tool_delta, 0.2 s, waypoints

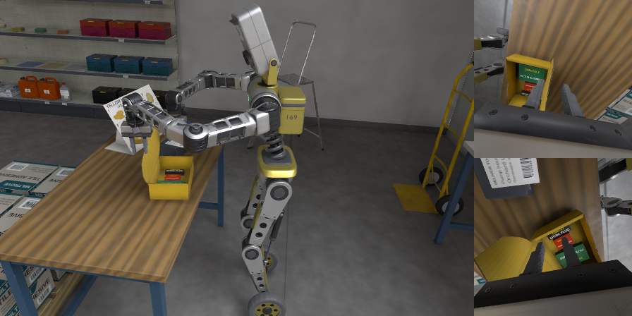R -286 747 1559, -4 100 -5, 97 3 -26, 34. L -373 657 1263, 0 100 9, -100 0 -2, 35. Base. Camera 1723, 1 48 88, 100 -3 0

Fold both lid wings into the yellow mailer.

R524482453501496515500 L500500500 B500500500
